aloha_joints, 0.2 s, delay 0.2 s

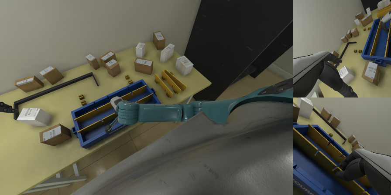R joints 24 19 -60 115 -10 -86 63, 403 -53 56, 8 2 -100, 100 0 8, 1, tips 16 38 125, 22 54 126, 4 55 125. L joints 28 55 -14 114 64 -77 0, 468 310 216, 0 0 -100, -86 50 0, 96, tips 15 12 123, 21 -106 124, 4 -106 125. Torso joints 363. Base. Head -31 58. Camera 109 -36 604, 45 -27 -85, -52 -86 0
[0.494, 0.960, -0.239, 1.991, 1.126, -1.338, -0.004, 1.00, 0.015, 0.012, 0.123, 0.021, -0.106, 0.124, 0.004, -0.106, 0.125, 0.418, 0.337, -1.046, 2.000, -0.175, -1.507, 1.092, 0.01, 0.016, 0.038, 0.125, 0.022, 0.054, 0.126, 0.004, 0.055, 0.125, 0.363, 0.000, 0.000, 0.000, -0.544, 1.013]

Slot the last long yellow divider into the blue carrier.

[0.494, 0.960, -0.239, 1.991, 1.125, -1.339, -0.004, 1.00, 0.015, 0.012, 0.123, 0.021, -0.106, 0.124, 0.004, -0.106, 0.125, 0.432, 0.346, -1.026, 2.054, -0.145, -1.554, 1.062, 0.13, 0.015, 0.032, 0.125, 0.022, 0.062, 0.126, 0.004, 0.062, 0.125, 0.363, 0.000, 0.000, 0.000, -0.544, 1.013]
